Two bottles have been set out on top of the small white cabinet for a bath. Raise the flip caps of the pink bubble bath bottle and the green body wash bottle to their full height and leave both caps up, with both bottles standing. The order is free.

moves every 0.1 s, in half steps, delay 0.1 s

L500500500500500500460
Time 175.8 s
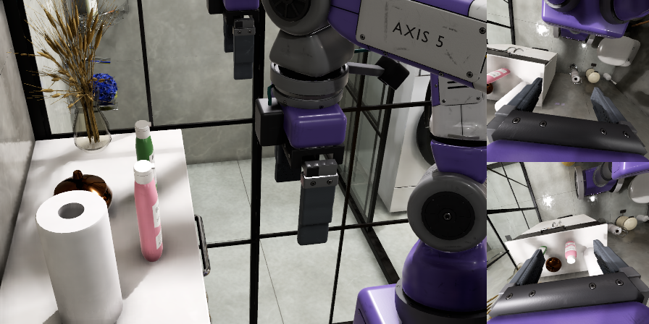C534 R494599464500600500516500401094e563552437 L511596368500600500516500401094e566549319

R497508500500500503500 L496504507499506501460
R493518502498498509500 L491512516495514506460
R489530503495496514500 L484520529492522509500
R486538504492496517500 L481526539491528513500
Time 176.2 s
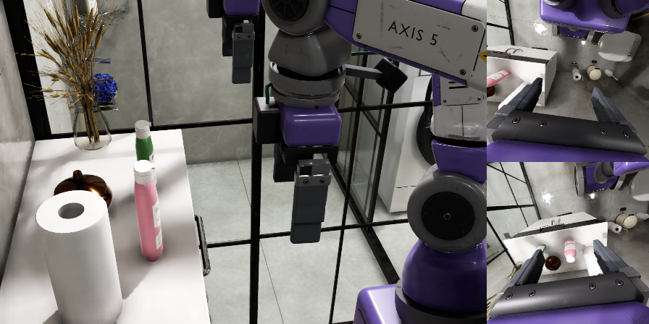C534 R493603464494600498517499402094e565551437 L509598371497600497507497400083e565549322

R485542505494496519500 L477528544489534515460
R483542504493494520500 L477528544489536515467
R483542504494494522500 L477528544489534515500
R483542504494494522500 L478528542489534515500
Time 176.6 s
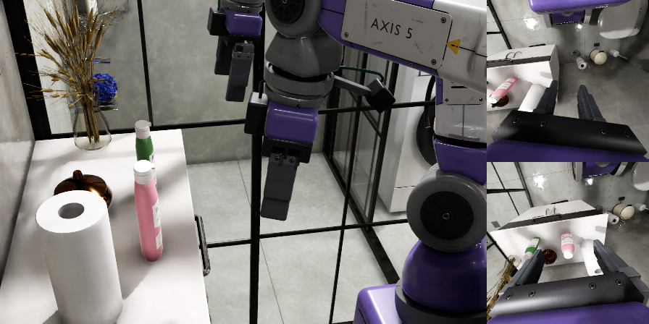C534 R489612465480598493522497402094e568551436 L504604380484598491482488402035e562550329

R483542504493496520500 L477528544489534515500
R483542504493496520500 L477526544489534515500
R483544504493494520500 L477526546489534515500
R485542502493494520500 L477528546489534515500
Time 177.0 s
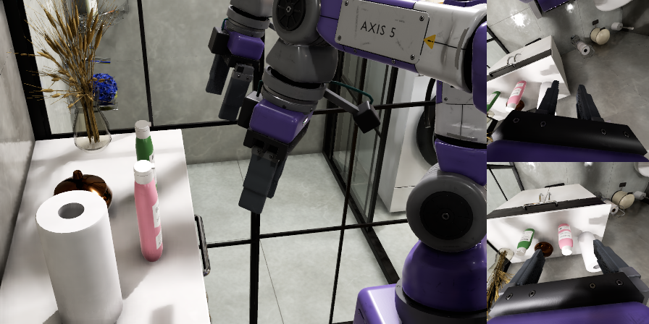C534 R485621466466593486526495404094e569551437 L499610390472595489460478411035e559552335

R485542502493494520500 L477528546489534515500
R482542502494494522500 L478528545491534516500
R482542502494496522500 L478526545491534516500
R485540502493496520500 L477526546489534515500
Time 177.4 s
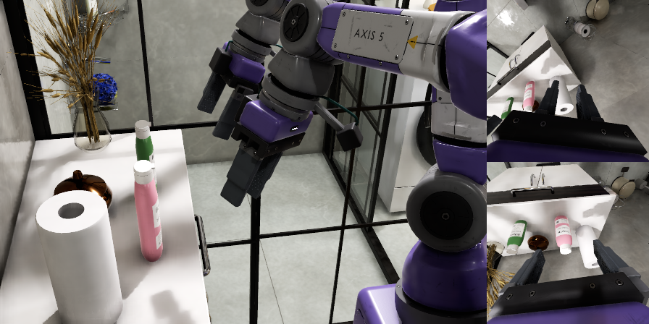C534 R482630466453586480531495405094e567552439 L494616399459591490442466426035e557553342

R486540504493494520500 L477526546489534515500
R485542505493494520500 L477528546489534515500
R483542504494496519500 L477528546488534516500
R485540502495496520500 L478526548488534516500
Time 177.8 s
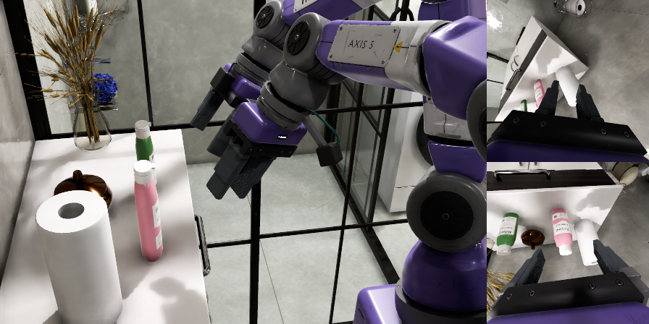C534 R478639467442577473535494407094e561554442 L489622410447585495430453446035e555556348

R486540504494494522500 L478526548489534515500
R486540504493494520500 L478526548491534513500
R483540504493496520500 L478526548489534515500
R483540504494496522500 L478526548489534515500
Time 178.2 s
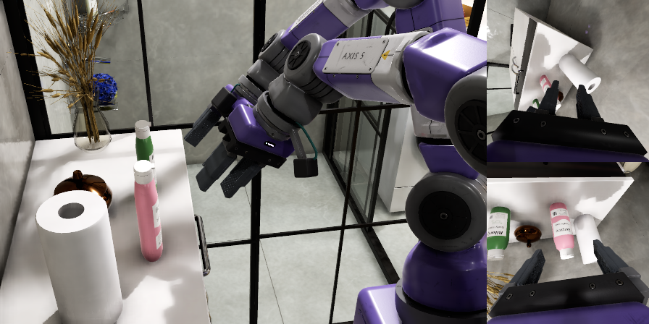C534 R475648468432566467539495408094e553558448 L484628420438578502425442469035e553559354

R486540504494494522500 L480526549489536515500
R486540504494494522500 L480526549489536515500
R485538505494496522500 L480526549489534515500
R486538504493496520500 L480526549489534515500
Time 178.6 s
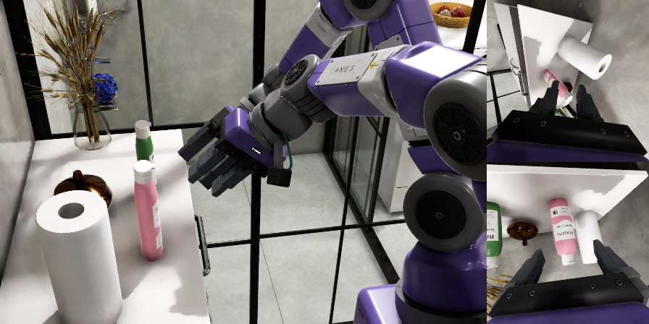C534 R472657469424553462543497410094e544566455 L480633430432572513427432494035e550563360

R486540504493494520500 L480528549489534515500
R486540504493494520500 L481528548489534515500
R489536503494496519500 L482524543491530513500
R490528502495498514500 L486518536493526510500
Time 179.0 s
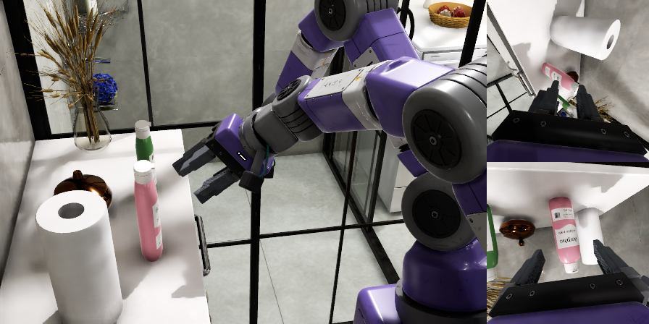C534 R469665469419539456547499412094e537577463 L475639441429567524435425517035e548568366

R494520500496498510500 L491514525496518507500
R497512500499498507500 L495508514497512506500
R497508500 L498504509
hold
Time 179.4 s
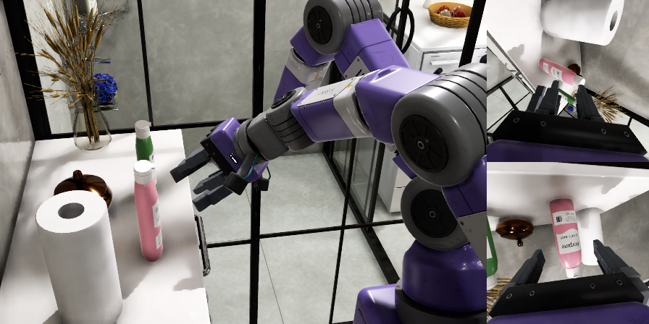C534 R468668470418534455548500412094e535582466 L474641444429564530441423525035e547570368

L499500501500500500500
hold
hold
R488500492
R469504483
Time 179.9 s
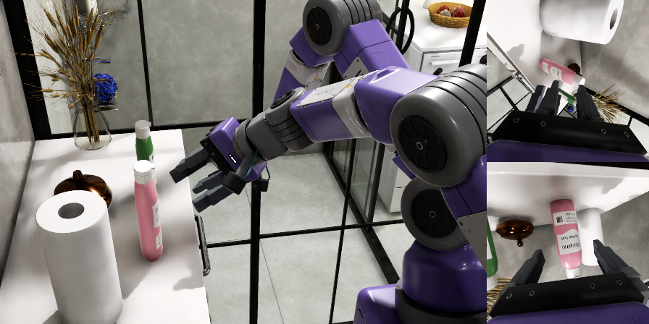C534 R467668469418534455548500412094e534582466 L474641445429564530441423525035e546571368

R452506473500498500500
R440508468
R436506466500498500500
R437508465500498500460
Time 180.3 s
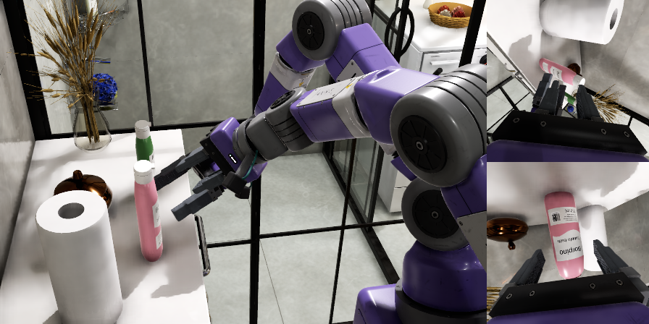C534 R455670463418534453550500413094e529584464 L474641445429564530441423525035e547571368

R443506470500498500460
R456504477500500500460
R474502487
R490502493500500500460
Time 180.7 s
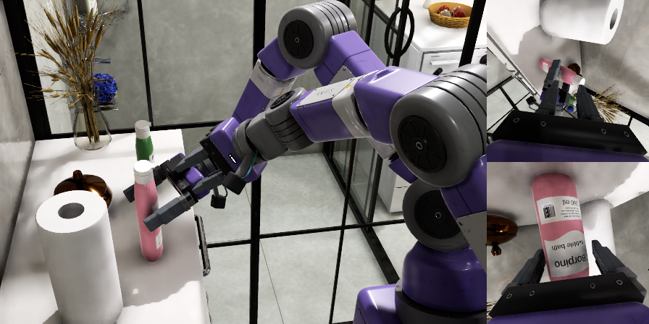C534 R446671457419534453550500413074e525586462 L474641445429564530441423525035e547571368

R499500499500500500460
R501500499500500500490
R501500499500500500490
R500500500500500500490
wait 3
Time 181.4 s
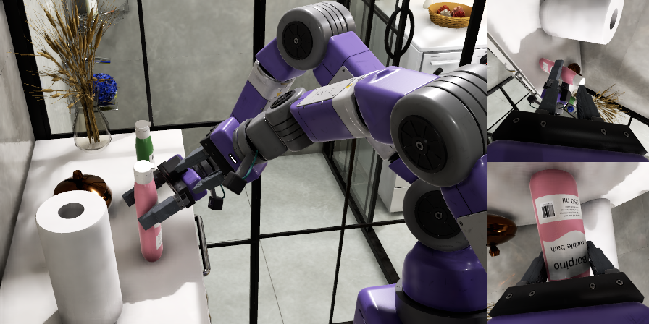C534 R446671457419534453550500413069e525586462 L474641445429564530441423525035e547571368

hold
Re518504519
Re533508532
R501500501e537512536
Re537512534
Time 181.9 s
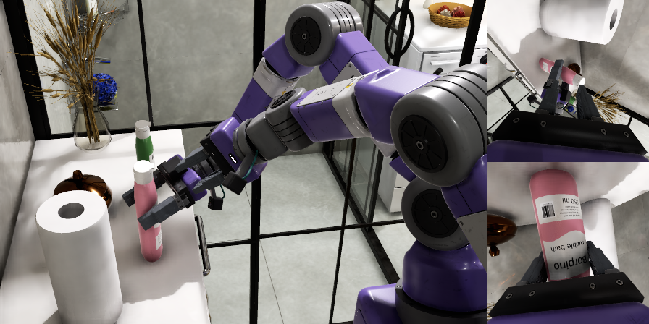C534 R446671457419534453550500413069e530588468 L474641445429564530441423525035e547570368

Re537514534
Re536518532
Re537520531
Re537524531
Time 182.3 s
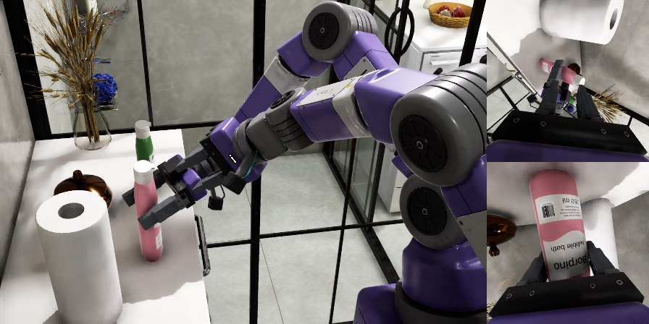C534 R446671457419534453550500413069e538591474 L474642445429564530441423525035e547571368

Re537526531
Re535528529
Re537532528
Re535534527
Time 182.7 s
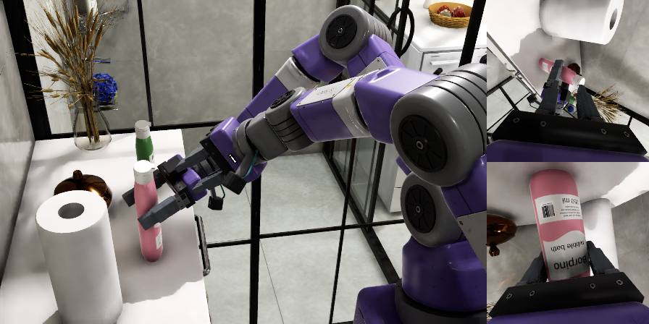C534 R446671457419534453550500413069e546597481 L474641445429564530441423525035e547571368

Re534536525
Re531538523
Re531538520
Re528538517
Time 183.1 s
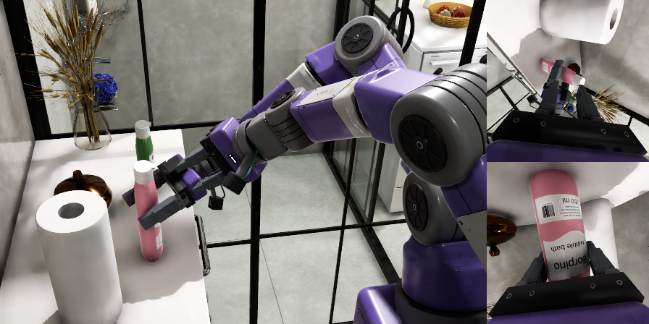C534 R446671457419534453550500413069e553605486 L474642445429564530441423525035e547571368

Re526538516
Re523534513
Re518532510
Re516532509
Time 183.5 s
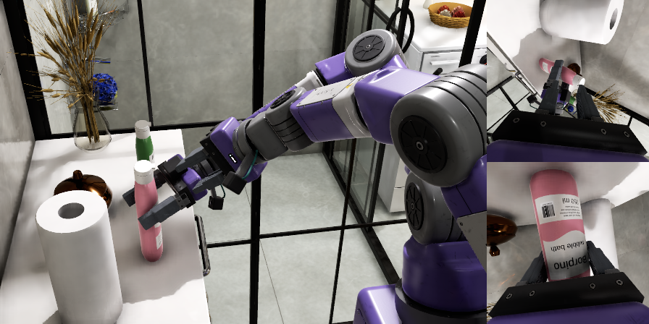C534 R446671457419534453550500413069e558612488 L474641445429564530441423525035e547570368

Re519536509
Re517534508
Re512528505
Re514528505
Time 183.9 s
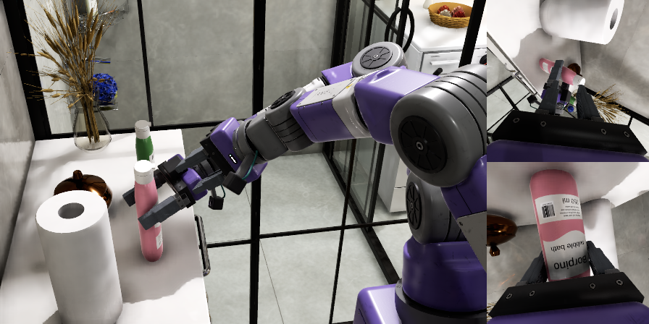C534 R446671457419534453550500413069e561618490 L474641445429564530441423525035e547571368

Re510526504
Re513528504
R500498500
R501486499499502501500e507504501 L497500500
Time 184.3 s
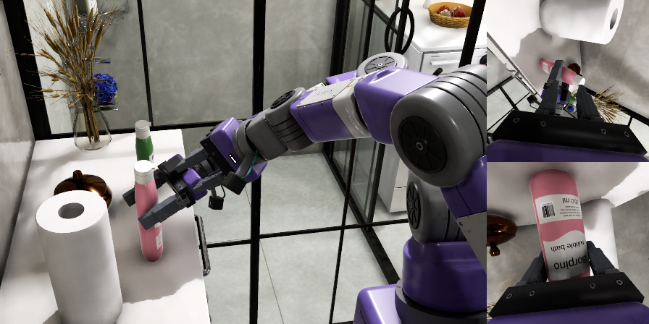C534 R446671457419534453550500413069e563623491 L474641445429564530441423525035e547571368

R503474494500506500500e516490501 L496502502
R508476488500518500500 L493504502
R515484487500528500500 L493506502
R519490485500532500500 L492504503
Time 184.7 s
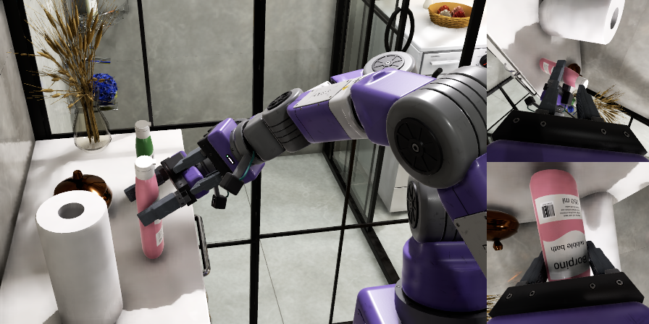C534 R447667456413534464539500408069e567621491 L472642445429564530441423525035e546572368

R518494486500532500500 L493506505
R518498486499532501500 L492506503
R519500485500532500500 L492506503
R519502485500532500500 L492506503
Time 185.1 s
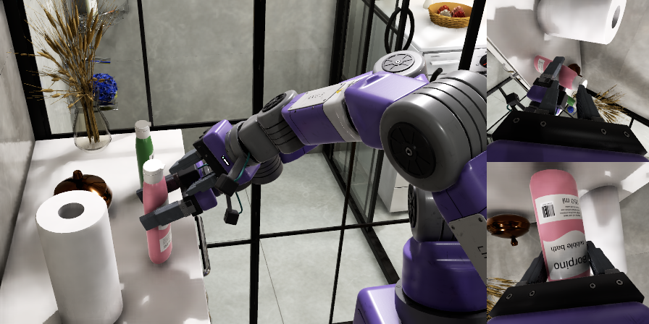C534 R451666453407534485515500401069e570621491 L471644446429564530441423525035e544573369

R519504485500530500500e493528502 L492504503
R515510489500526500500e486534501 L492504503
R512516489500518500500 L490506505
R508518491504510501500
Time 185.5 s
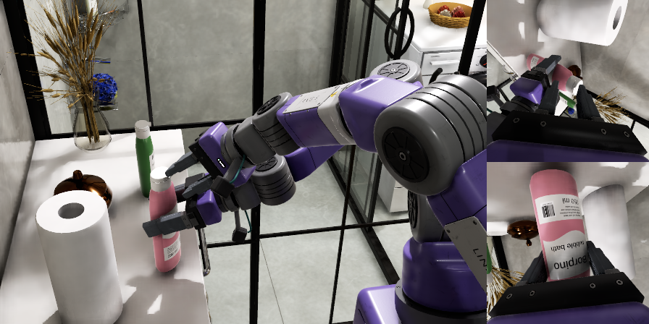C534 R454669451406535502497498400069e568627491 L469645446430565529440424525036e543575370

R504516490 L495502509
R504510493
hold
hold
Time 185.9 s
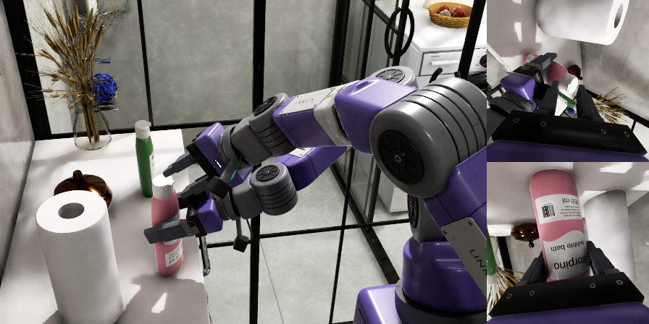C534 R455671450406534505495500400069e567630491 L468645447430565529440424525035e543575370

hold
hold
hold
hold
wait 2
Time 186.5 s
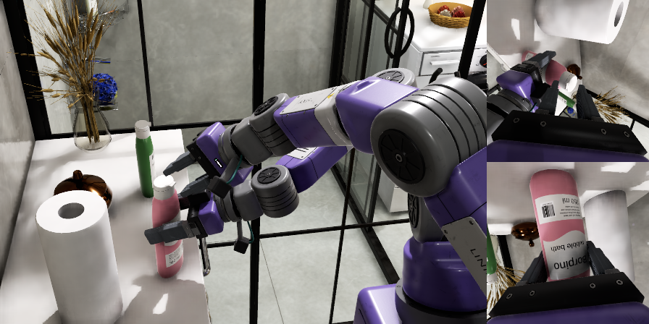C534 R455671450406534505495500400069e567630491 L468645447429564530441423525035e543575370

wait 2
L487508505500502500500
L478514510
L474514511500502500500
L476506511
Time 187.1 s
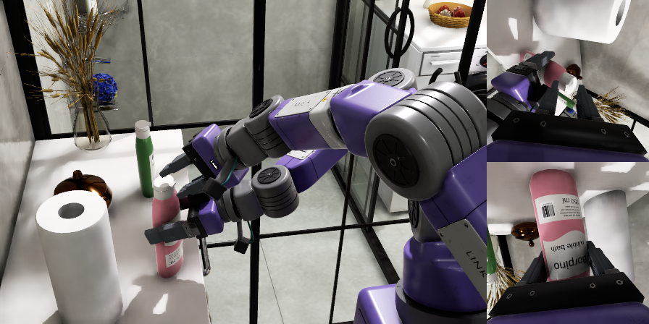C534 R455671450406534505495500400069e567630491 L465647448430564530441423525035e540579372

L483498506
L492494503
L493488502
L493482502
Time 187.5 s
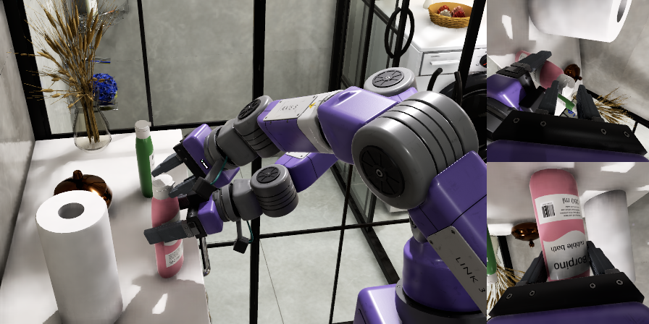C534 R455671450406535505495500400069e567629491 L463647449430565530441424526036e538580371

L493478502
L492476503
L486474506
L482478508
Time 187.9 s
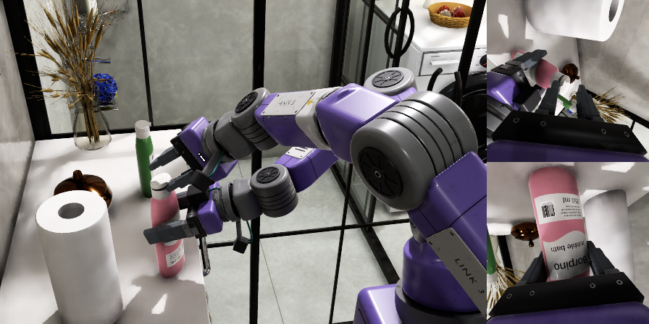C534 R455671450406534505495500400069e567630491 L461643450430564531441423526035e538580371

R500506500499500499500 L476480511502500504500
L472484513503500508500
L471492514505500510500
R499506501 L469500513505500510500
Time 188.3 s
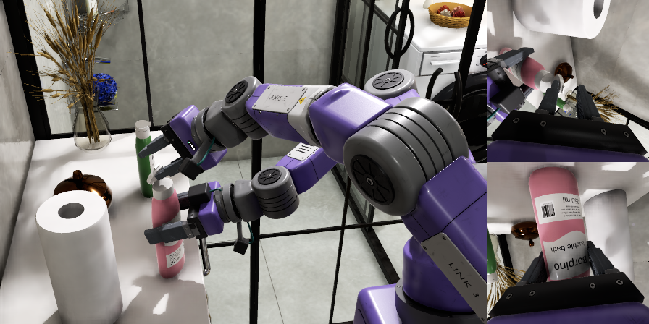C534 R455671450406533505495501400069e567631491 L456639452428561531444421525035e536583372

L469502513505500510500
L474502511505500510500
L481506509503500508500
L489514506502500507500
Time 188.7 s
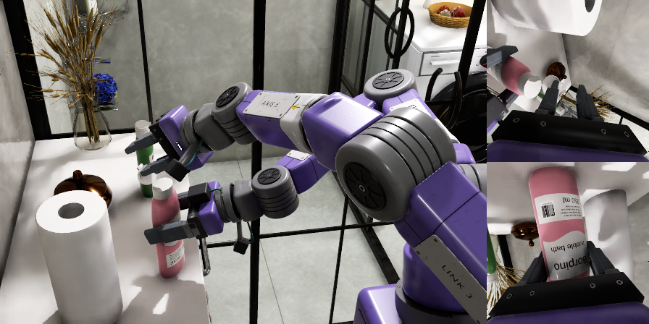C534 R455671450406533505495500400069e567630491 L450639455424555533449417522035e535588375

L494512503502500504500
L501504499
L521492489
L543476479
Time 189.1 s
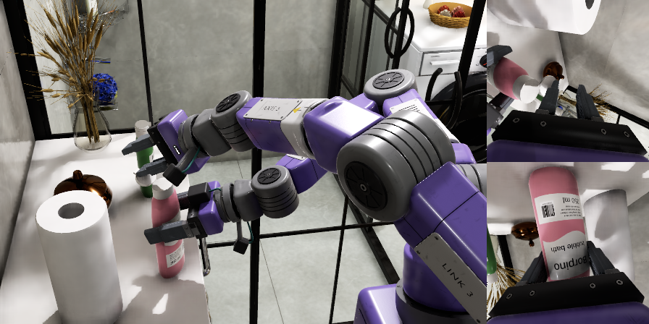C534 R455671450406533505495500400069e567630491 L450640455422553534452415521035e537586375

L553462478498500496500
L544466481497500492500
L524482489
hold
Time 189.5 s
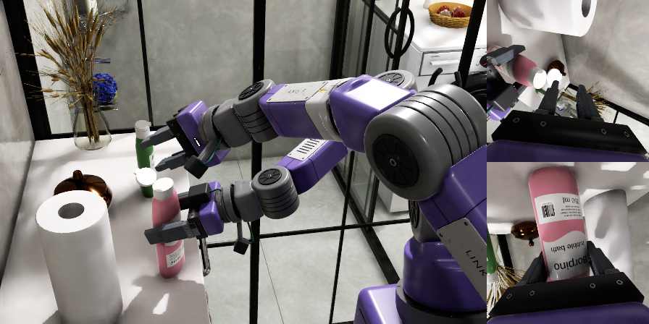C534 R455671450406533505495500400069e567631491 L460633451424556534449417522035e542576371

L500502500499500499500
hold
hold
hold
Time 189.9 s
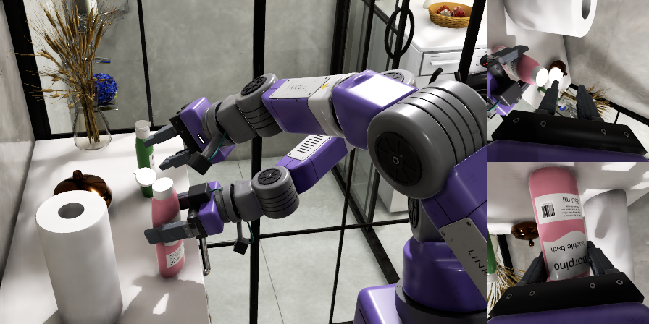C534 R455671450406533505495500400069e567631491 L460633451424556533448417523035e542576371

hold
L497500500
hold
L497500500
hold
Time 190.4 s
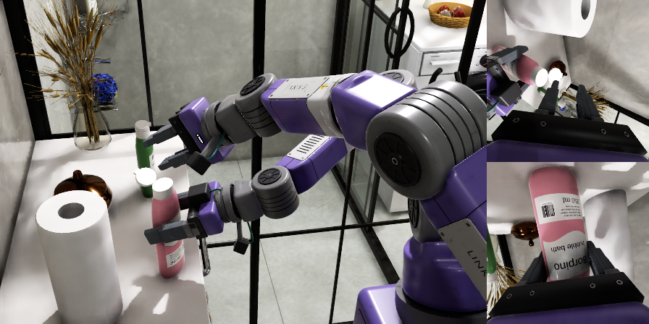C534 R455671450406533505495500400069e567630491 L460633451424556533448417523035e542576371

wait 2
R497492503499498499500 L506500497
R496480504499494499500 L513498495500500497500
R489476509500482500500 L521494492498500496500
R484484512500472500500 L525494487498498496500
